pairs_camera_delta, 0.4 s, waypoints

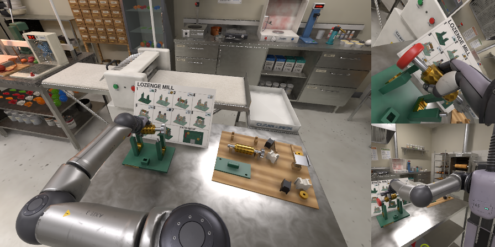R -189 39 743, 5 65 76, 12 -76 64, 16, tips 13 24 103, 19 54 104, 3 51 104, -10 54 102. Base. Head -78 40. Camera 661, 0 -76 -65

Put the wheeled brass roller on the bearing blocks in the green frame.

position x=+2 y=+1 z=-1 rotation rx=+1.3 ry=+0.3 rz=+6.9 grip=-14 thumb thumb_x=+4 thumb_y=+35 thumb_z=-17 index index_x=-2 index_y=-22 index_z=-9 middle middle_x=+0 middle_y=-8 middle_z=-5 ring ring_x=+1 ring_y=-5 ring_z=-2 | base forward=+0 left=+0 turn_left=+0.0
